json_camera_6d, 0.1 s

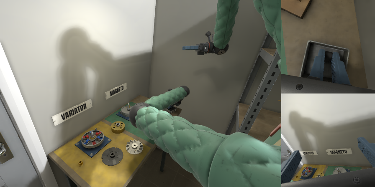R 291 -296 862, -99 -4 15, 16 -30 94, 110. L 247 114 1126, -31 62 72, 80 -24 55, 14. Base. Camera 624, 4 -90 -44
{"right": {"position": [0.291, -0.296, 0.862], "rotation": [-0.009, -0.952, -0.306, 0.158, -0.303, 0.940], "gripper": 0.110}, "left": {"position": [0.247, 0.114, 1.126], "rotation": [-0.512, -0.751, 0.417, 0.799, -0.239, 0.552], "gripper": 0.014}, "base": [0.000, 0.000, 0.000]}

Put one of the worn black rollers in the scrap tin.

{"right": {"position": [0.291, -0.296, 0.862], "rotation": [-0.009, -0.952, -0.306, 0.157, -0.303, 0.940], "gripper": 0.110}, "left": {"position": [0.247, 0.115, 1.128], "rotation": [-0.512, -0.751, 0.417, 0.799, -0.239, 0.551], "gripper": 0.000}, "base": [0.000, 0.000, 0.000]}
